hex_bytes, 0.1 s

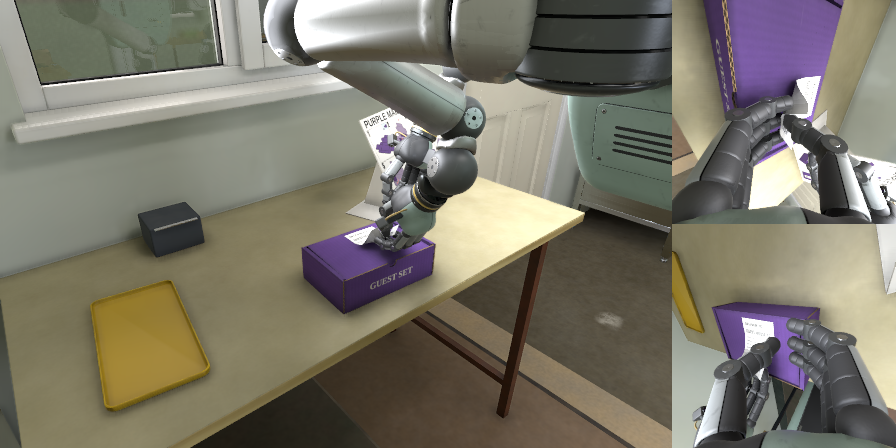R 118 409 906, -43 87 -23, 71 48 52, 7, tips 0 -13 145, 23 12 146, 0 12 147, -23 12 147. L 97 434 778, -35 78 52, -45 -62 64, 0, tips 0 7 144, 23 1 144, 0 -6 147, -23 -2 144. Base. Camera 544, -1 46 89, 100 2 0

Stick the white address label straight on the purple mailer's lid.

7ED7D483A800800800F128008008008008008008008008008008008008027F17F2800800800FF7800800800800800800800800800800800800800800800
